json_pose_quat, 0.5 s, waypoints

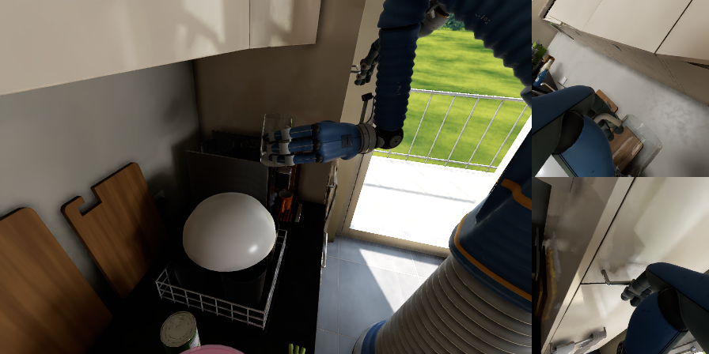R 593 95 539, 0 0 -100, 100 0 0, 154, tips 26 -17 196, 37 167 199, 7 168 200, -22 168 194. L 559 563 420, 81 50 -30, 45 -86 -22, 86, tips 27 -20 198, 37 -134 200, 7 -131 200, -22 -126 194. Camera 24 966 698, 71 -47 -53, -53 -85 4
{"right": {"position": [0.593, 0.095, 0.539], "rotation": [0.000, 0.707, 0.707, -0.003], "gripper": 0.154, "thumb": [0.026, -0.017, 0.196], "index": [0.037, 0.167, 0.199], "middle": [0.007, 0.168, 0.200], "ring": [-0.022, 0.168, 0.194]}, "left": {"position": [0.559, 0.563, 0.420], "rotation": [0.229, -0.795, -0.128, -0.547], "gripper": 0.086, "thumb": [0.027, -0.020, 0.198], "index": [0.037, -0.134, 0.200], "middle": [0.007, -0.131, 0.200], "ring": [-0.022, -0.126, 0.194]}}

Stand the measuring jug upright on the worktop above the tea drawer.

{"right": {"position": [0.593, 0.094, 0.539], "rotation": [0.000, 0.707, 0.707, -0.001]}, "left": {"position": [0.475, 0.509, 0.343], "rotation": [0.221, -0.776, -0.184, -0.561], "gripper": 0.072, "thumb": [0.029, -0.051, 0.194], "index": [0.037, -0.116, 0.198], "middle": [0.007, -0.121, 0.197], "ring": [-0.022, -0.124, 0.194]}}
